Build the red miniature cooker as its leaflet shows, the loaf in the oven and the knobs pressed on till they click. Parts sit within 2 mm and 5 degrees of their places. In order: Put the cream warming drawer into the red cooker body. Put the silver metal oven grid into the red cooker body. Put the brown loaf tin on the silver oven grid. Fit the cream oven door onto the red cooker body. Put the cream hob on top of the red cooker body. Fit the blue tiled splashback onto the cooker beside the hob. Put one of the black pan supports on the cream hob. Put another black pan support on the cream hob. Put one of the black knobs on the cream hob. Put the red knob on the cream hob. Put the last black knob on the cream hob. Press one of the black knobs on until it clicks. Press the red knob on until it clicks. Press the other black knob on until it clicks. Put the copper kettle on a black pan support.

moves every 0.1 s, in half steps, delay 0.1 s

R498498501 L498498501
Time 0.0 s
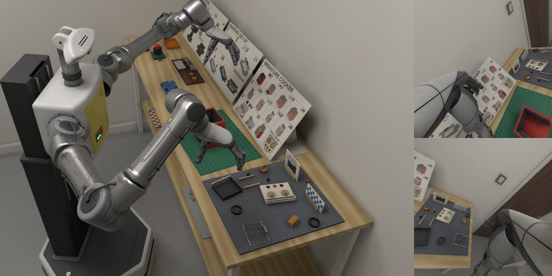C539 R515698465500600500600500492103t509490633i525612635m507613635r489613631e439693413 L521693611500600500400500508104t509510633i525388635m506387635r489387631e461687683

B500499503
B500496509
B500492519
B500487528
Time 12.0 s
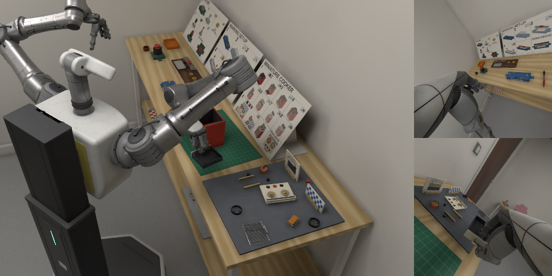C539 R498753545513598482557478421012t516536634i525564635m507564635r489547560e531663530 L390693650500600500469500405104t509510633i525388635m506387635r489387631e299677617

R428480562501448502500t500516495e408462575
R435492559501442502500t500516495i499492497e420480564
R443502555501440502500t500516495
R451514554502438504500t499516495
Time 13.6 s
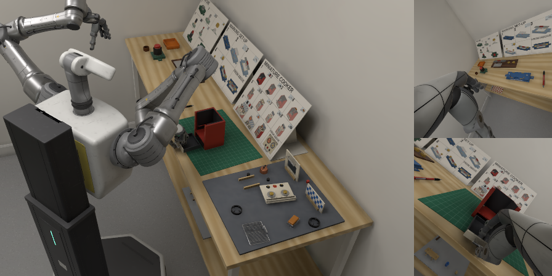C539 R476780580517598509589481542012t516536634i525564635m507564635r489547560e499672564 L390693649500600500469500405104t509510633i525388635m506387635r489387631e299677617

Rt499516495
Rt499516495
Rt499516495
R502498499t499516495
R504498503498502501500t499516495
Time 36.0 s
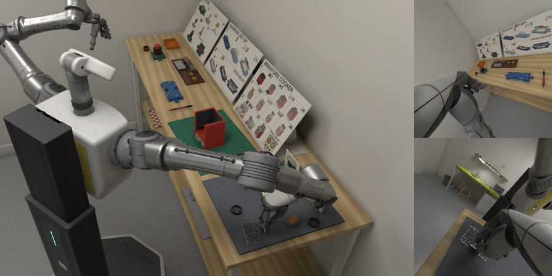C539 R561774467480598495405479476000t518545633i526556635m506553635r489545562e540684437 L390693649500600500469500405104t509510633i525388635m506387635r489387631e299677617

R497494499t500502500
R496480497501506497500t499499500i500501500m500503500r500500503
R494468496501512497500t499494500i500507500m500509500r500499505
R492482497500512500500t498490501i500511501m500513501r500499506
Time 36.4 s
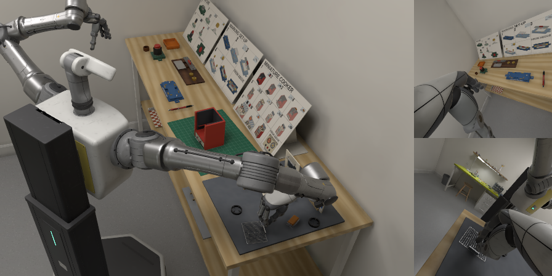C539 R561773467481598495405480478000t518544634i525556635m507554635r489545565e539684436 L390693649500600500469500405104t509510633i525388635m506387635r489387631e299677617

R493504499500510500500m500511501r500499505
R496508500i500505500m500506500
hold
hold
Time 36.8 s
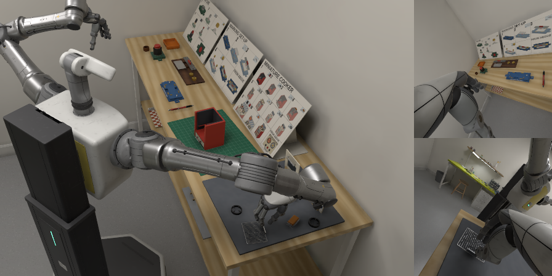C539 R560772467481598497403481485015t516535635i525567636m507567636r489543571e537683434 L390693649500600500469500405104t509510633i525388635m506387635r489387631e299677617

hold
R497510499
R497524499501502502500
R498528501
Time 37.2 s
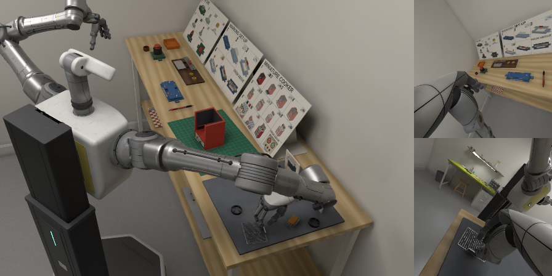C539 R560773467481598497403480485016t516534635i525567635m507567635r489543571e538683434 L390693649500600500469500405104t509510633i525388635m506387635r489387631e299677617

R498524501
R497520499
R497518499
R497516499
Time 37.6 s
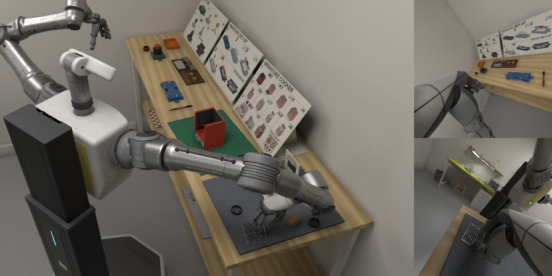C539 R560779467480598497403480485016t516534635i525567635m507567635r489543571e540685437 L390693649500600500469500405104t509510633i525388635m506387635r489387631e299677617

R497512499
R498506501
Rt500499500
Rt501504500i500497500m500497500
Rt501505500i500496500m500496500
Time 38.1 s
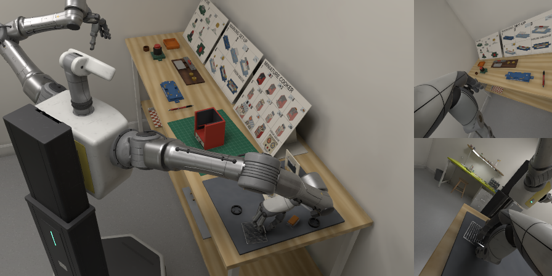C539 R560781467480598497403480486015t516535634i525567635m507567635r489543571e540686438 L390693649500600500469500405104t509510633i525388635m506387635r489387631e299677617

Ri500496500m500496500
Rt501504500i500495500m500495500
Rt501503500i500496500m500496500
Rt501503500i500495500m500495500
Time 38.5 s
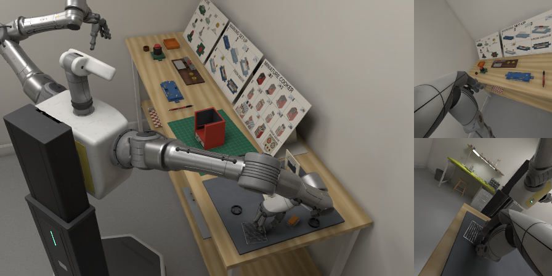C539 R560781467480598497403480486005t517540634i526562635m507562635r489543571e540686438 L390693649500600500469500405104t509510633i525388635m506387635r489387631e299677617

Rt501503500i500495500m500495500
Rt500499500i500496500m501500500
Rt500506498i499498499m500498499r500500499
Rt501513495i498495497m499495497r500500497
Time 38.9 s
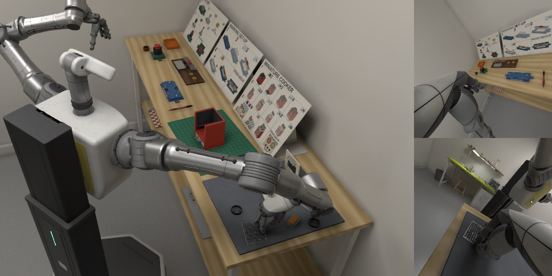C539 R560781467480598497403480486000t517542635i526558636m507559636r489543571e540686438 L390693649500600500469500405104t509510633i525388635m506387635r489387631e299677617

Rt502517493i498493496m499493496
Rt501516494r500500497
R497494499t501515495i498492497m500493496r500500497
R497486499t501514495r500500497
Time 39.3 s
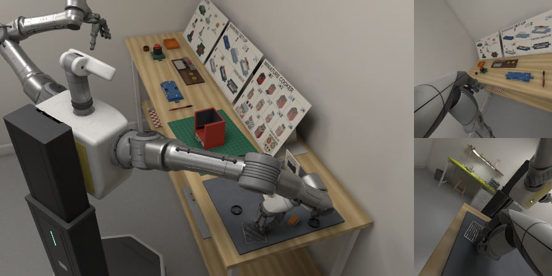C539 R560782467480598497403480486000t518544633i525559635m506558635r489543569e540686438 L390693649500600500469500405104t509510633i525388635m506387635r489387631e299677617

R497478499t501514495r500500497
R497472499t501514495r500501497
R499470498t501514495i499491497r500501497
R499474498t501514495r500501497
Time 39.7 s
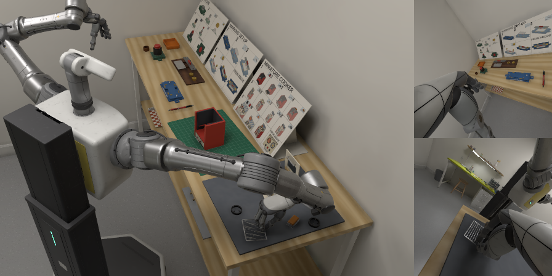C539 R560778467480598497403480485000t518544634i525559635m507558635r489544564e539685436 L390693649500600500469500405104t509510633i525388635m506387635r489387631e299677617

R498484501t501514495m499493497
R498492501t501515495r500501498
Rt501515495
Rt501515494r500502499
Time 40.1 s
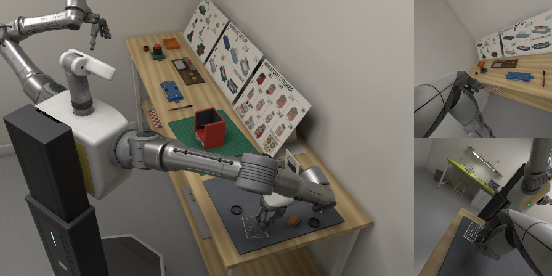C539 R560774467480598497403480485000t517544634i526558636m507558635r489545561e538684435 L390693649500600500469500405104t509510633i525388635m506387635r489387631e299677617

Rt501515494
R493490504500496500500t501515494
R487474513500490500500t501514494
R470460530500482500500t501514494
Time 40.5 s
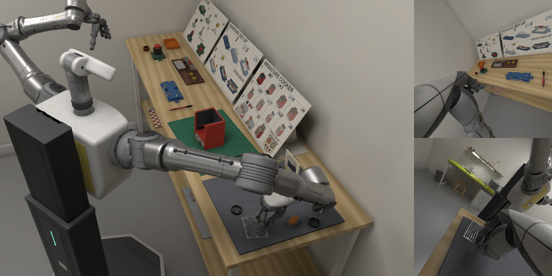C539 R559774467480598497403480484000t518544634i526558636m507558635r489547560e538684435 L390693649500600500469500405104t509510633i525388635m506387635r489387631e299677617

R453450550500472500500t501514494
R443448564500462500500t501514494
R439450570498454501500t501515495
R438456573498448501500t501515495
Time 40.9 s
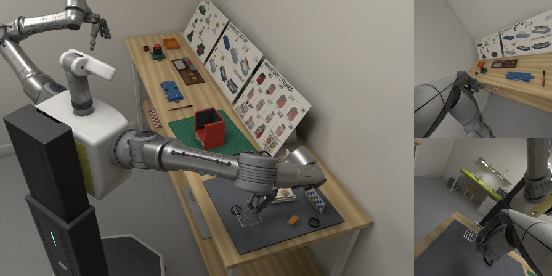C539 R551764477482598493408481465000t517544633i526558635m507558635r489547560e537681435 L390693649500600500469500405104t509510633i525388635m506387635r489387631e299677617

R440460572501446502500t501515495e527492554
R440464568501444502500t501515494e528488566
R442466567498442501500t501515494
R443468564498442501500t501515494
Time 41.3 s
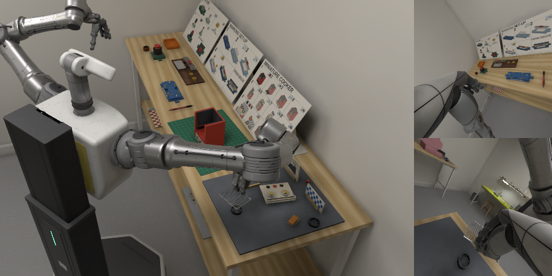C539 R538755493487598487430481431000t517544634i526558635m507558635r489547560e542680445 L390693649500600500469500405104t509510633i525388635m506387635r489387631e299677617

R444470563501442502500t501514494
R448474562501442502500t501514494
R448476562501440502500t501514494e517482606
R447478560499440503500t501515495e506464615
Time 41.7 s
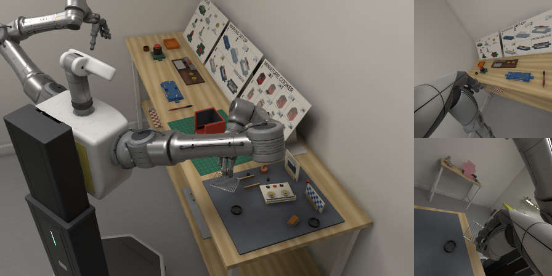C539 R526749507494598482468481407000t517544633i526558635m507558635r489547560e548677464 L390693649500600500469500405104t509510633i525388635m506387635r489387631e299677617

R449478559500440500500t501515495e489444622
R449480559500440500500t501515495e474430622
R451480558501440502500t501515494e460428618
R451482558501440502500t501515494e449430613
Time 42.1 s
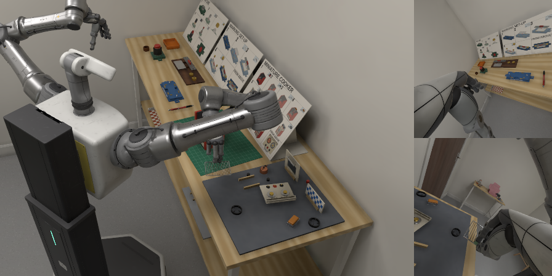C539 R516745518502598481508480402000t517544634i526558635m507558635r489547560e545666490 L390693649500600500469500405104t509510633i525388635m506387635r489387631e299677617

R451484558501440502500t501514494e443440606
R453486559501440502500t501514494e444454595
R453488559503440501500t501514494e434452587
R452490560503440501500t501514495e432458579
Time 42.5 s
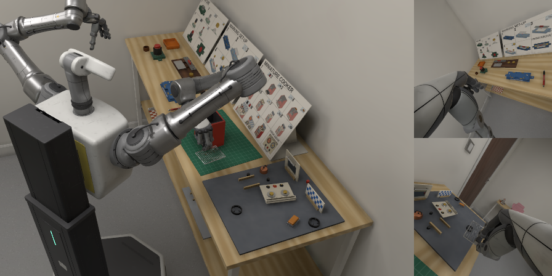C539 R504741534511598484556480419000t517544633i526558635m507558635r489547560e533653514 L390693649500600500469500405104t509510633i525388635m506387635r489387631e299677617

R452490562501440502500t501514495e440474568
R453494563501442502500t501514495
R454500565503442501500t501515495
R455506567503440501500t501515495
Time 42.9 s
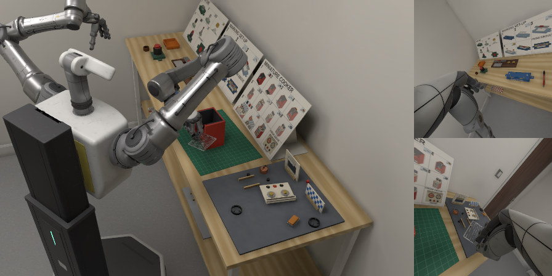C539 R494740548517598490586481453000t517544634i526558635m507558635r489547560e519646530 L389693649500600500469500405104t509510633i525388635m506387635r489387631e299677617

R456510569503442501500t501515495
R458520572503444501500t501514494e458504545
R461532575503444501500t501514494
R469546573503446501500t501514494
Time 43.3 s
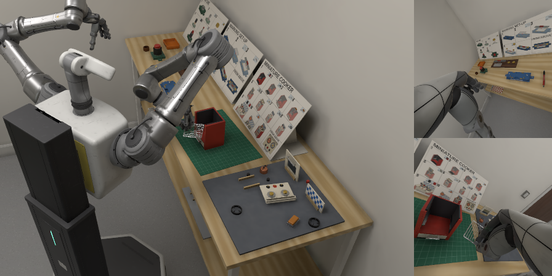C539 R484743564519598498598481495000t517544634i526558635m507558635r489547560e509646541 L390693649500600500469500405104t509510633i525388635m506387635r489387631e299677617

R482562567501450502500t501514495i498491496
R495572554503458501500t501514495
R506572535504468503500t501514495
R512560519504478503500t501515495i497492497
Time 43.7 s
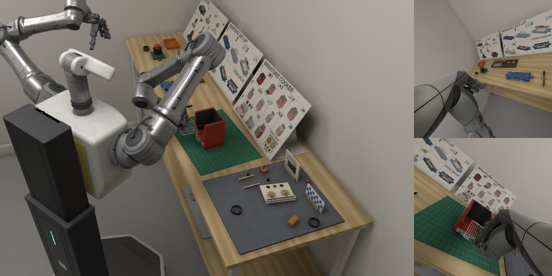C539 R479756580518598505593481531000t517543634i526557635m507558635r489547560e505654551 L390693650500600500469500405104t509510633i525388635m506387635r489387631e299677618

R513542509503486501500t501515495
R510524502503492501500t501515495
R505510497t501514495
Rt501514494
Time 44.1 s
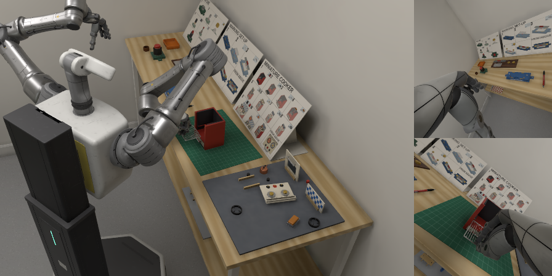C539 R480766583516598507589482543000t517544634i525558635m507558635r489547560e507661554 L390693649500600500469500405104t509510633i525388635m506387635r489387631e299677617

Rt500514494
Rt500514495
Rt500514495
Rt500514495
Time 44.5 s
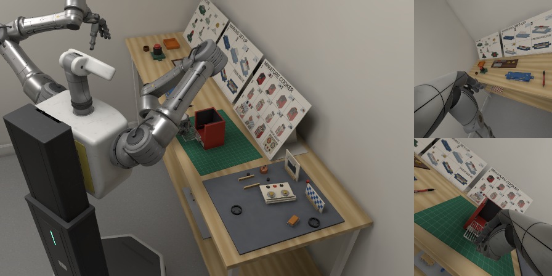C539 R481766583516598508589482543000t517544634i525558635m507558635r489547560e507661554 L390693649500600500469500405104t509510633i525388635m506387635r489387631e299677617

R503500496t500514495
Rt500514495
Rt500514495
Rt500514495
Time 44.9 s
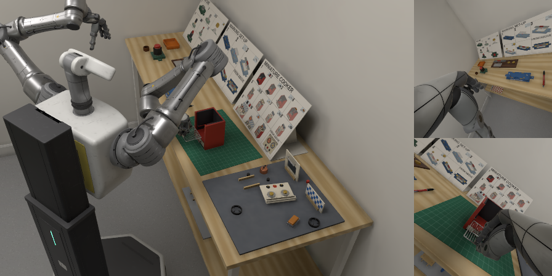C539 R481766583516598508589482543000t517544634i525558635m507558635r489547560e507661554 L390693649500600500469500405104t509510633i525388635m506387635r489387631e299677617

Rt500514495
Rt500514495
R501498497500498500500t500514495
R504498498503496501500t500514495
R505498497t500514495
R506498499t500514495
R510498502t500514495
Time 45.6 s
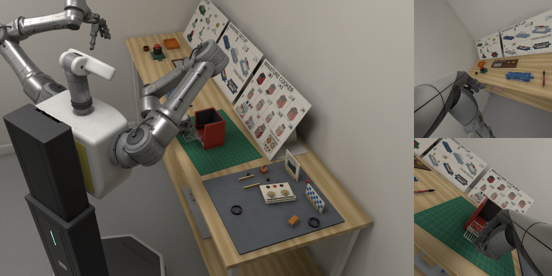C539 R482766583516598509588482544000t517543634i525558635m507558635r489547560e508661553 L390693649500600500469500405104t509510633i525388635m506387635r489387631e299677617

R515498504t500514495e505494493
R518500505t500514495
R521500505t500514495
R527498509t499514495
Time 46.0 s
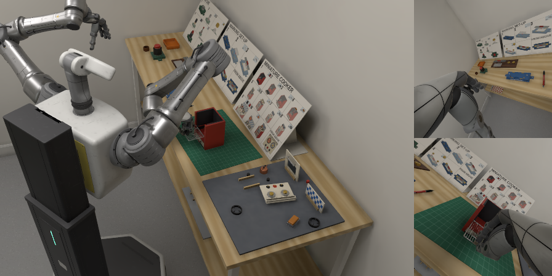C539 R484766584516598509588482544000t517543634i525558635m507558635r489547560e510660551 L390693650500600500469500405104t509510633i525388635m506387635r489387631e299677617

R532498511t499514495
R535498512t499514495
R535498512t499514495
R533498513500500500500t499514495
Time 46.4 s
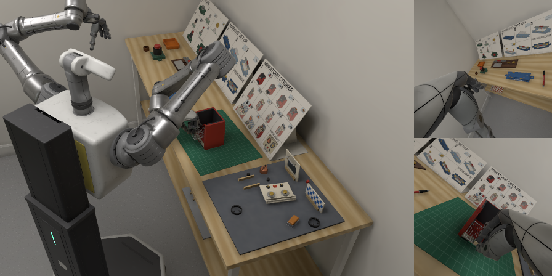C539 R491767587516598509588482544000t517543634i525558635m507558635r489547560e514660548 L390693649500600500469500405104t509510633i525388635m506387635r489387631e299677617

R533500513t499514495
R532500511t499514495
R529498510t499514495
R524498508t499514495
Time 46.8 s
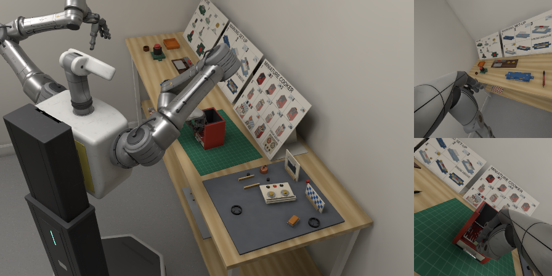C539 R498767591515598509588482544000t517543634i525558635m507558635r489547560e518660544 L390693649500600500469500405104t509510633i525388635m506387635r489387631e299677617

R518498505t499514495
R513500503t499514495
R510502502t499514495
Rt499514495
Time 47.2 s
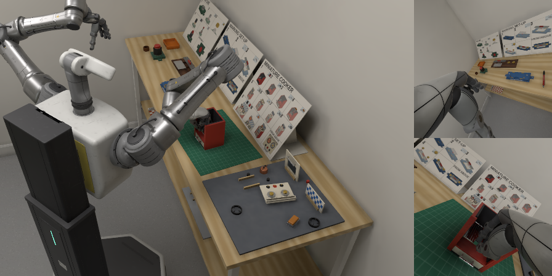C539 R502767593515598509588482544000t517543634i525558635m507558635r489547560e520660542 L390693649500600500469500405104t509510633i525388635m506387635r489387631e299677617

Rt499514495m500494497
Rt499514495
Rt499514495
Rt499514495m499494497
Rt498514495
R502498499t498514495
Rt498514495
Rt498514495
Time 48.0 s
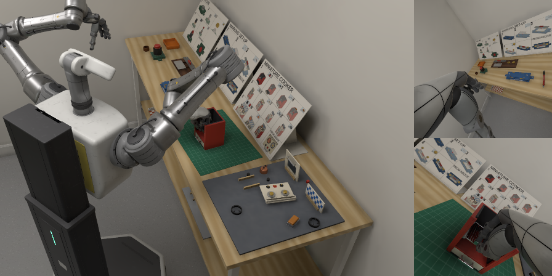C539 R503767593516598509588482544000t517543634i525558635m507558635r489547560e520660542 L390693649500600500469500405104t509510633i525388635m506387635r489387631e299677617

Rt498514495
Rt498514495
R501500497t499511496i499494497m500496498
Rt499504499i500498499m500498499
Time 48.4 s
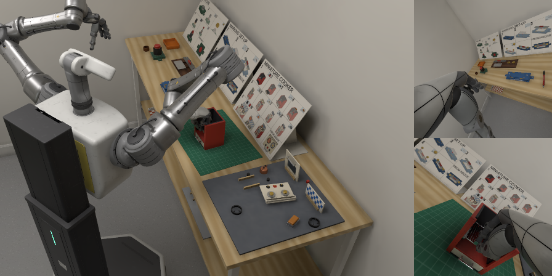C539 R503767593516598509588482544000t517543634i525558635m507558635r489547560e520660541 L390693649500600500469500405104t509510633i525388635m506387635r489387631e299677617

Rt500499500i500501500m500501500
hold
Rt500499500i499501500m500501500
Rt500499500m500501500
Rt500497500i500503500m500503500
Rt499496500i500504500m500504500
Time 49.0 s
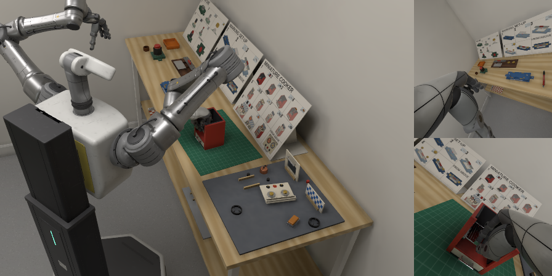C539 R503767593516598509588482544002t517541634i525560635m507560635r489547560e520660542 L390693649500600500469500405104t509510633i525388635m506387635r489387631e299677617

Rm500504500r500499502
Ri500503500r500498505
R499496498i501501500r500499506
R499488498t500499500m500501500r500499506
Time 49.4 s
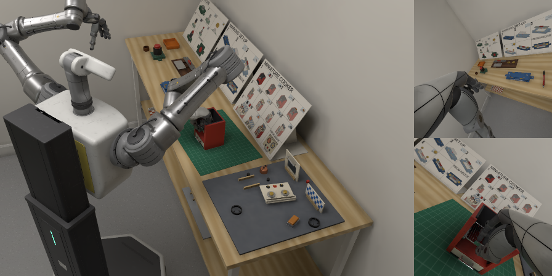C539 R503767593516598509588482544010t516537634i525564635m507564635r489545564e520660542 L390693649500600500469500405104t509510633i525388635m506387635r489387631e299677617

R501478497r500499505
R500466496r500498504
R502456495500502500500r500499503
R504444491500504500500
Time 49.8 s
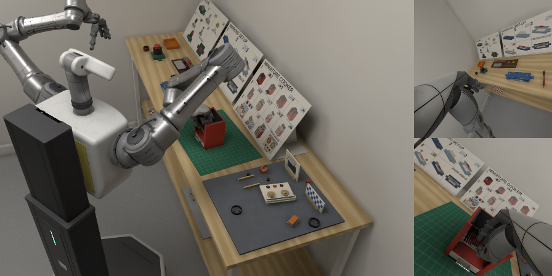C539 R503762593516598509588482544011t516537634i526564635m507565635r489544570e521657539 L390693649500600500469500405104t509510633i525388635m506387635r489387631e299677617

R507440487500506500500e497460466
R509454487500506500500
R507470487500504500500
hold
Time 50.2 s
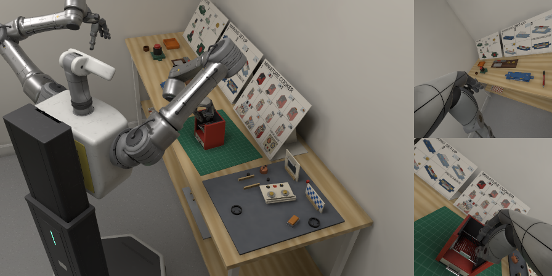C539 R505751591516598509590482540011t516537634i526564635m507565635r489544571e520649532 L390693649500600500469500405104t509510633i525388635m506387635r489387631e299677617

R503494496500502500500
R501498497
hold
Ri500501500
Rt499495501i500507502m499497498
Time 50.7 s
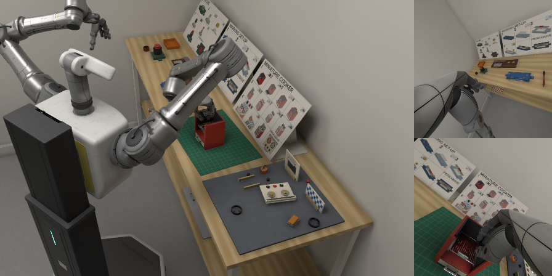C539 R505750590516598508590482539011t516537634i526564635m507565635r489544571e521648531 L390693649500600500469500405104t509510633i525388635m506387635r489387631e299677617

Rt496481503i498523504m498486484
Rt494465502i495536502m499481465
Rt494461498i492538497m501488455
Rt496471496i493525495m501498464
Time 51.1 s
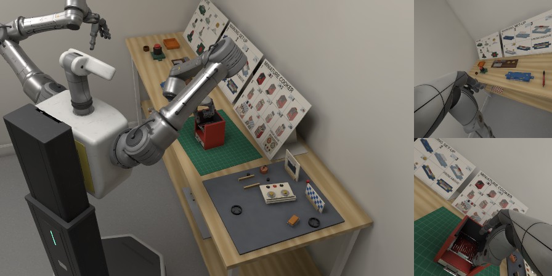C539 R505750590516598508590482539043t512512637i523594639m506547609r489544571e520648531 L390693649500600500469500405104t509510633i525388635m506387635r489387631e299677617

Ri495512496m501501480
hold
hold
R510488484500502500500t501503500i499500500
